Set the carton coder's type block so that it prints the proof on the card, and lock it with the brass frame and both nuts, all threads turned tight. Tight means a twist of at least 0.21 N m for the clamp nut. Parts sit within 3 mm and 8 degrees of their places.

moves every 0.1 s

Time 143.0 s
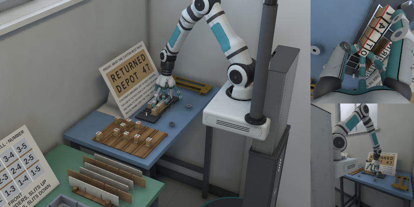C531 R507790748490598484439506579020t500482647i594469642m511516648r490514646l406469642e554644717

hold
Rt500504498i501500500m497493497l499500500
Rt500501499i501500500m499498499
Rt500499500i499500500m500501500r500501500l501500500
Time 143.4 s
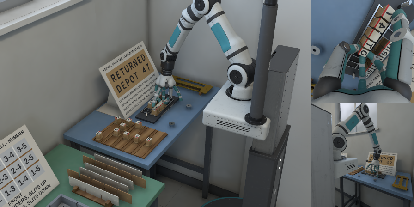C531 R507790748490598484439506579021t500481647i595469642m511516648r490514646l405469642e554644717

Ri499500500r499501500l501500500
Rm501501500
Rt500499500r499501500
Rt500497500m502502500r498503500
Rt500494499i506498496m503504499r496505500l494498497
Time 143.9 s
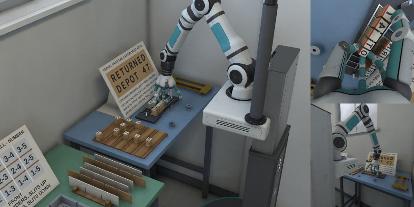C531 R507790748490598484439506579025t500479647i594469642m512518648r489516646l406469642e554644717

Ri511496493m503503499l488496492
Rt500497500i512496492m502502499l486496491
Ri510497493l488496491
Ri508497493l492498494
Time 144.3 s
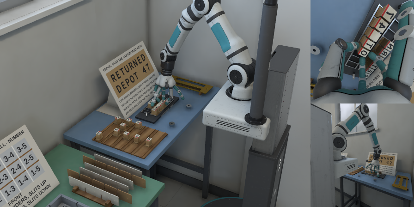C531 R507790748490598484439506579034t500475647i606465635m515521647r486520646l392465634e554644717

R501498500i506498495l495499496
R501489500m500499500l497499498
R500480498500498500500
R492478489500491500500i501500499
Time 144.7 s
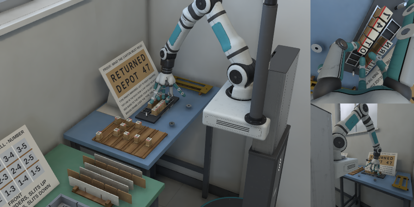C531 R507786748490598484438506578034t500475647i612463630m515520647r486520646l387463629e556642715

R482481478499485500500
R474489470499482500500l499500499
R470496467500482500500
R469499465500482500500l498499498
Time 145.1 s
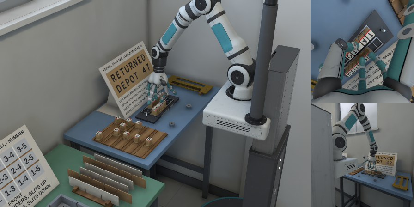C531 R498781738494598482423507563034t500475647i613464629m515520647r486520646l389464631e552641709

R469499464499481500500
R469499465499481500500
R469499465500481500500l499500499
R469498465500482501500
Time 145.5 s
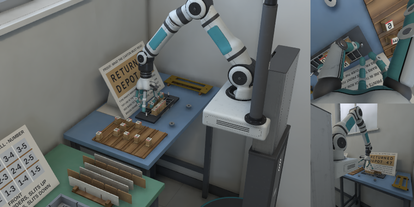C531 R482780721501598482407507535034t500475647i613464629m515520647r486520646l387463629e544644702

R470499464499482501500
R470499465499482500500
R470499465500481500500l498499498
R469499465500481501500
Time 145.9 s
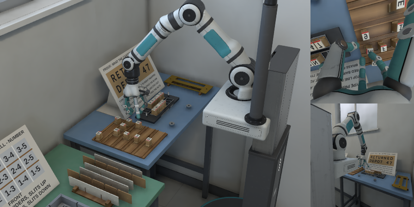C531 R469780705506598482401508508034t500475647i613464629m515520647r486520646l389464631e536649695

R469499465499482501500
R469499465499482500500l499500499
R469499465500481500500
R470499465500481500500
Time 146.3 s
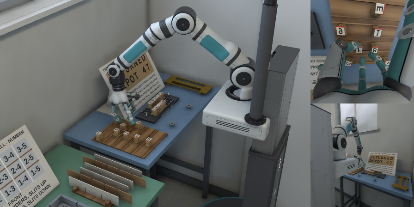C531 R456780692511598484402508483034t500475647i613464629m515520647r486520646l387463629e527656687

R469499466499482501500
R468499467499482501500
R466499471500482500500
R464502484500482500500
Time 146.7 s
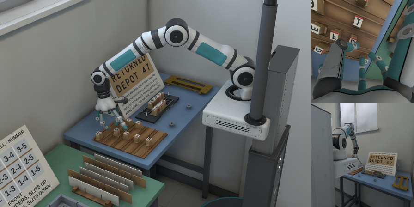C531 R440780675515598488412508453034t500475647i613464629m515520647r486520646l387464629e519667680

R464506498500483501500
R473510506500488501500
R483511508500493501500
R493507506
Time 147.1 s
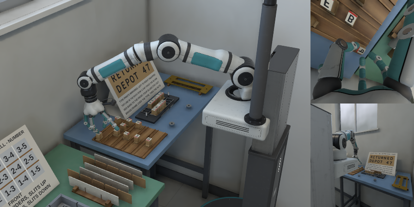C531 R427785676517598491422508437034t500475647i613464629m515520647r486520646l387464629e511683679

R499502502500499501500
hold
hold
R501503501500502500500
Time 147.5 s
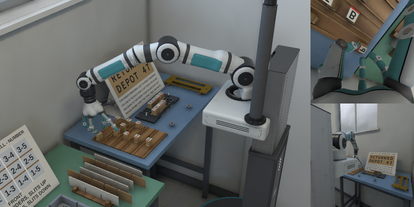C531 R427785677517598492423508437034t500475647i613464629m515520647r486520646l387464629e511684679

R501508501499503499500
R502511500
R501510500
R502508500
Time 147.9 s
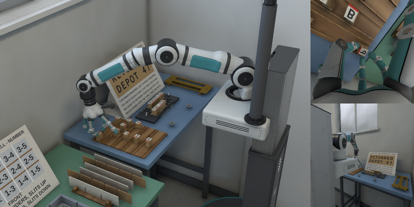C531 R427790677518598490422508439034t500475647i613464629m515520647r486520646l387464629e510688680

R502505500
hold
hold
Rt500502500m499499500r500499500
Rt500505500m497496500r502496500
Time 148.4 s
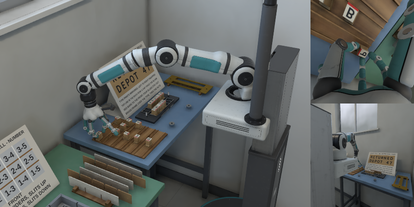C531 R427791677518598490422508439034t500475647i613464629m515520647r486520646l387464629e510689680

Rt500505500
Rt500506500m497496500r503496500
Rt500505500m497496500r503496500
Rm498498500r503496500
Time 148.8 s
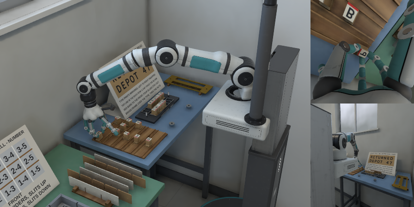C531 R427791677518598490421508439024t500481647i613464629m512516647r488516647l387464629e510689680

Rt500500499m500500499r503496500
Rt500504498m498497498r501499499
Rt500508496i497501503m496494497r503497497l502500502
Rt500510496i494502505m494492497r503497497l506502505
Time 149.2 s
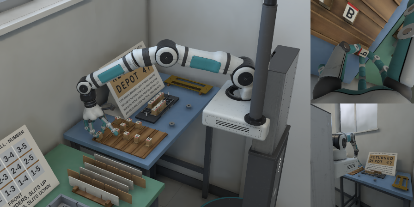C531 R427791677518598490421508439022t500481647i613464629m512516647r490514647l387464629e509689680

Rt500508496i494502505m495492496r503496497l508502507
Ri494502505r503497498
Ri494502505m495491495l506502505
Ri494502504l506502504
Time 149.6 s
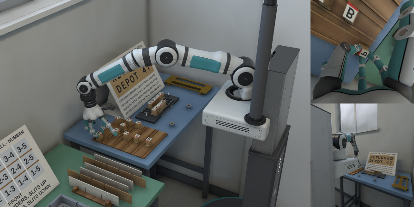C531 R427791677518598490421508439020t500483647i605466636m512516647r490513646l395466636e510689680

Ri494502504r503498499
Ri494502504l503501502
R501497501i493502504l505502503
R501488501i493502504l506502504
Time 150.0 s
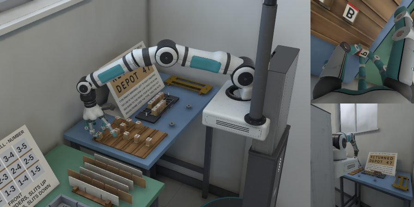C531 R427791677518598490421508439020t500483647i599468640m512516647r490513646l400467640e510689680

R503478501500501501500i493502504r503499498l505502503
R508468500500504501500
R515465501500508500500i496501502l502501501
R528476505500513499500
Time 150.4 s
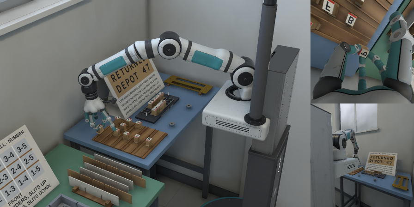C531 R429780677516598489418507444020t500483647i591470644m512516647r490513645l406470643e514677680

R539491509500516499500t500507497l502501501
R541497517500517500500
R539498524500518500500
R536499530500518499500m495491495r503499499l502500501
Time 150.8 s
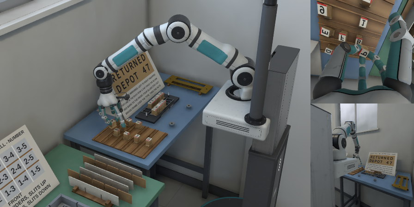C531 R446777683513598486406507467020t500483647i590471645m512516647r490513645l408470644e523660684

R534499532500517499500
R533499533500517500500
R533499533500518500500
R532498534500518499500
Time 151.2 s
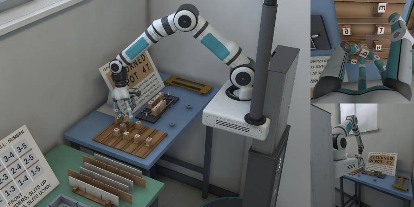C531 R460778697509598482401508493020t500483647i590471645m512516647r490514645l409470645e532652691

R531498534500517499500
R531499534501517500500
R532499534501518500500
R532499534500518500500
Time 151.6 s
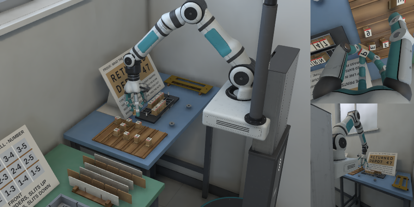C531 R473777712504598481402508520020t500483647i590471645m512516647r490514645l409470645e540646698

R532499534500518500500r502500500
R532499534500517499500
R531499534500517499500
R531499534501518500500t500506497
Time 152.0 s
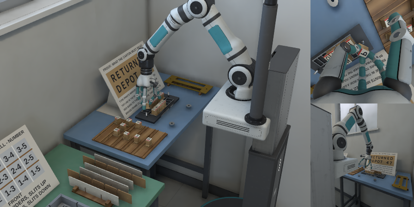C531 R486777727499598480411508545020t500483647i590471645m512516647r490514646l409470645e548642704

R532499533501518500500t500505498i502500499m495492496r501501500l499500499
R532499533500517500500i503499499l498500498
R531499534500517499500i504499498m494492495l497499498
R531500533500517499500m494491495l497499498
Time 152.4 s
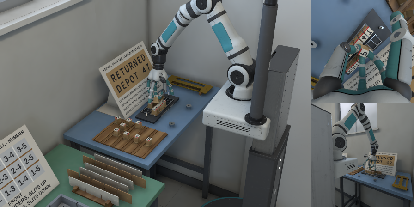C531 R499777742494598481426508567021t500482647i592470644m512516647r490515646l408470643e555640710

R529502530501516500500
R523504524501512500500
R517506517500507499500
R509504509500503499500
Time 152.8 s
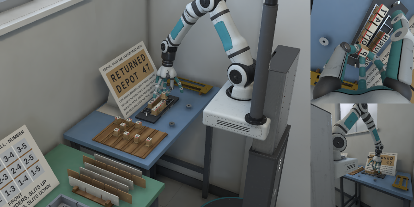C531 R508779752491598483439508579021t500482647i594470643m512516647r490515646l406469642e560640715

R503501502501501500500
Ri501500499l499500500
R501499499
R501500500
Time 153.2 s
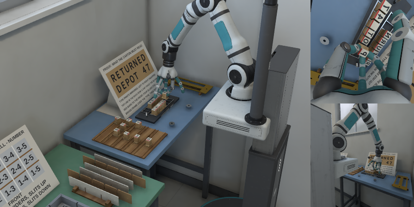C531 R510780753491598483440508580021t500482647i594470642m512516647r490515646l405469642e560640715

R501504500
R501508499500499500500
R501512499
R501514500
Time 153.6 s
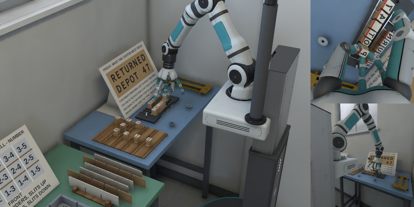C531 R510782753491598483440508579021t500482647i595470642m512516647r490515646l405469642e558642717

R502513500
R502510500t501506497m495491495r500499500
R501507500
R500506499
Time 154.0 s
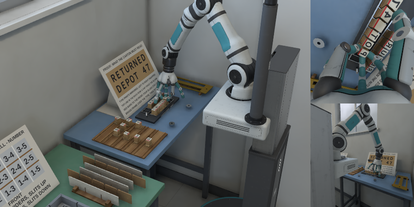C531 R510788753491598483440508579021t500482647i595470642m512516647r490515646l405469642e556645719

R500504499
R501503500
hold
hold
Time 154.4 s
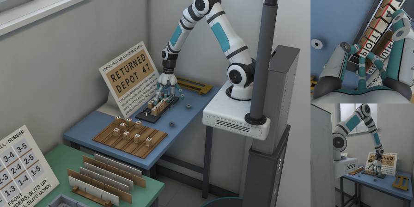C531 R510790753491598483440508579021t500482647i595470642m511516647r489514647l405469642e556645720

hold
Rt500503499m498496498r501500500
Rt500501500m500499500r501500500
Rt500499500m500501500r500501500
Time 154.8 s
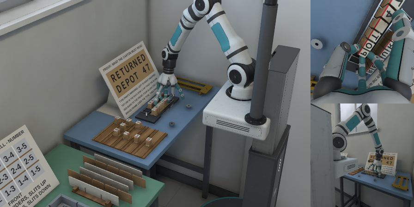C531 R510790753491598483440508579022t500481648i595470642m512517648r489515647l405469642e556645720

Rm500501500r499501500
Rt500499500m501501500
Rt500499500r499502500
Rt500494499i501500499m503503499r497504500l499500499
Rt500494499i509497495m503504499r497505500l491497494
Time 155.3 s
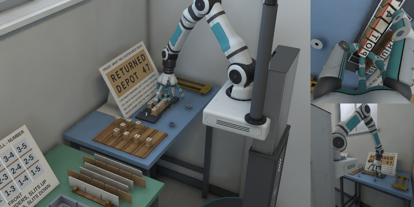C531 R510790753491598483440508579029t500478647i595469641m514519647r487517647l404469642e556645720

Ri510496494m502503499l488496492
Ri513495491m501501500l488496492
Ri510497493l490497492
Ri508498494l494498495
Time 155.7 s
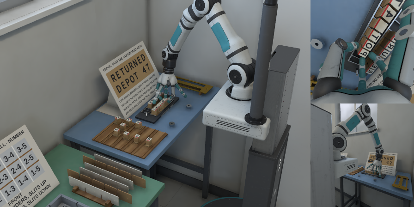C531 R510790753491598483440508579035t500474647i608465633m515521647r486520647l391465633e556645720

R501494499t500501500l497499497
R501485499i502499498l497499497
R496479495501504498500
R487478486502511496500l497499497
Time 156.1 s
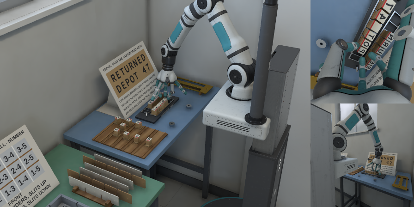C531 R508784752492599485444508582034t500475647i612464630m515521647r486520647l389464631e557643717

R478484477503515495500
R473492471503516495500
R470498469503516495500
R469499468502517494500
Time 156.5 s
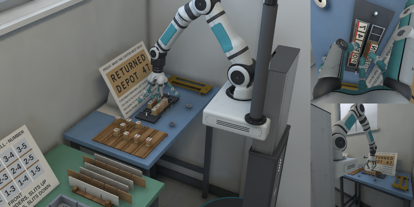C531 R498781741496599490463508592034t500475647i611464631m515521647r486520647l389464631e553641708

R469499468502517494500
R469499468502517494500
R470500468501516495500
R470500469500516495500
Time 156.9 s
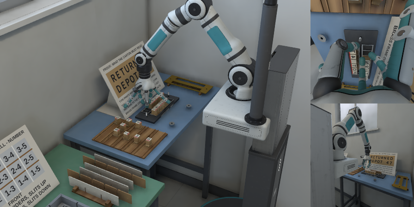C531 R482781725505600493491507599034t500475647i611464631m515521647r486520647l389464631e544644701

R470499469500517494500
R469499469499517494500
R470501469499517494500
R471505470499516495500
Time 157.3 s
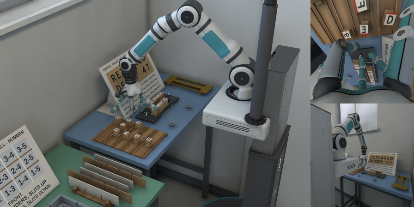C531 R470781713512599491514507599034t500475647i611464631m515521647r486520647l389464631e535650696

R476509475499513496500
R483511482499509497500
R490509489499505499500
hold
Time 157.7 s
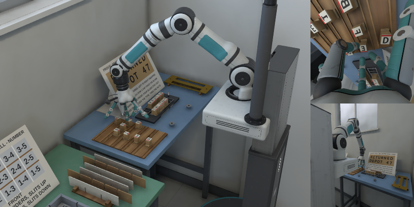C531 R462786704515598488529507596034t500475647i611464631m515521647r486520647l389464631e527657694

hold
hold
hold
hold
R500503501
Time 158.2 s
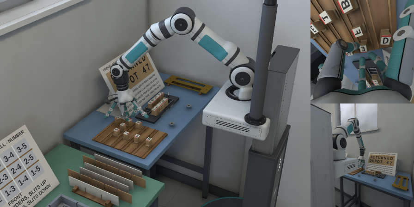C531 R462786704515598488529508595034t500475647i611464631m515521647r486520647l389464631e527657694

R500508501
R501511501
R502510501
R502507501
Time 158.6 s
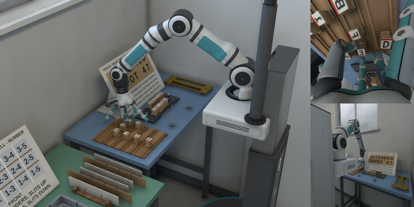C531 R461790705515598488529508595034t500475647i611464631m515521647r486520647l389464631e526660694

R501504500
R501502500
hold
hold
Rt500502500m499499500r501498500l499499498
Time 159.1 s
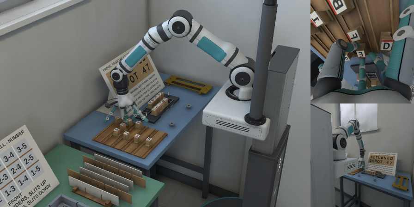C531 R461792705515598488529508595034t500475647i611464631m515521647r486520647l389464631e525660694

Rt500505500m497496500r503496500
Rt500505500r503496500
Rt500505500m497496500r503495500
Rt500505500m497496500r503495500
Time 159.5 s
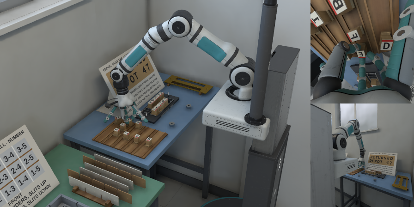C531 R461791705515598488529508595024t500481647i611464631m512517647r488517647l391464633e525660694

Rt500501500m497496500r500499500
Rt500500499m497495500
Rm496495500
Rt500504498m499499499r503496498
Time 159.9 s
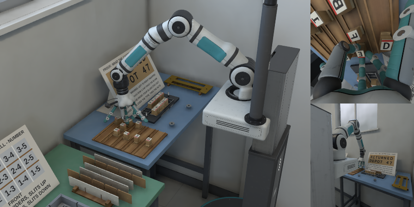C531 R461791705515598488529508595021t500480647i611464631m509512648r488517647l391464633e525660694

Rt500508497i500501500m498498497r505494497l497499498
Rt500509497i496501503m498498497r505493496l501501501
Rt500507497i494502505l504502503
Ri494502504r504492496l506502505
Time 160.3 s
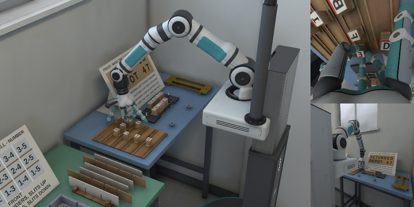C531 R461791705515598488529508595019t500483647i605466636m509512646r489517647l392465634e525660694

Ri497501502l506502505
Ri499500501l506502504
hold
R502497500
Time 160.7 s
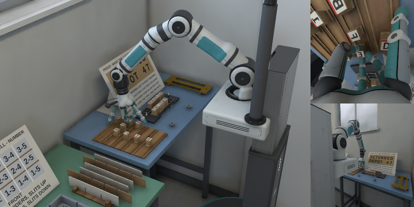C531 R461791705515598488529508595019t500483647i600467640m509512646r489516647l400468640e525660694

R502488500i501500499l505501503
R502477500m497499499l506502504
R507468500500504500500
R513467498500509500500
